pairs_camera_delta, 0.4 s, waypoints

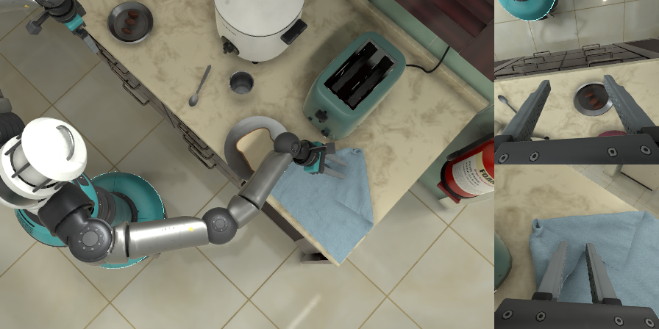R 270 16 1387, 74 28 61, -16 96 -25, 27. L -435 -337 1290, -1 20 98, -69 -71 14, 80. Camera 2188, 1 -20 -98

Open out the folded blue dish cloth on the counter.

R: position x=+0 y=+3 z=+12 | L: position x=+0 y=+0 z=+0
